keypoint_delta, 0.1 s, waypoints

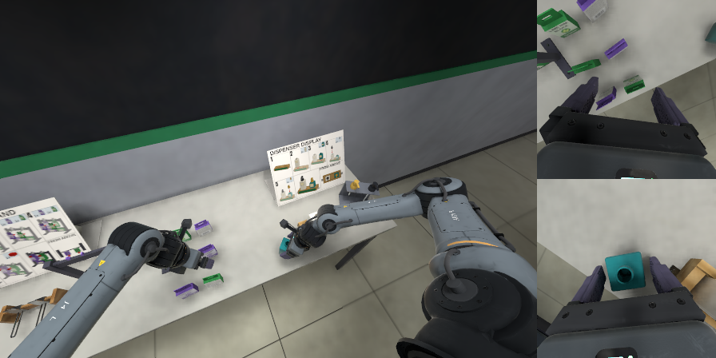R 81 813 289, -33 93 14, 40 0 91, 78. L -243 681 196, 7 98 17, 96 -2 -28, 94. Base. Camera 879, 0 78 63, 100 0 0

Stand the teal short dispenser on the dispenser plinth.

R494516501499500502501500502 L500499500 B500500500
